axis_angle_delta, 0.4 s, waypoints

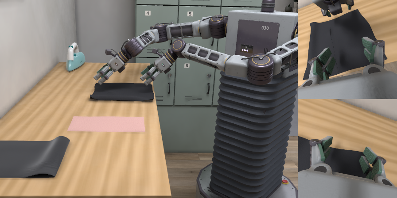R 664 -546 942, 50 -54 -67, -73 -68 0, 88. L 509 -380 944, 50 -55 -66, -73 -68 1, 88. Camera 1659 709 1379, -70 -64 -33, -68 73 2

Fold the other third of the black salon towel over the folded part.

right position: -4.3 -4.0 1.6; rotation: 0.03 0.63 -0.78 0.1
left position: -3.8 -4.6 1.6; rotation: -0.22 -0.90 -0.36 0.1
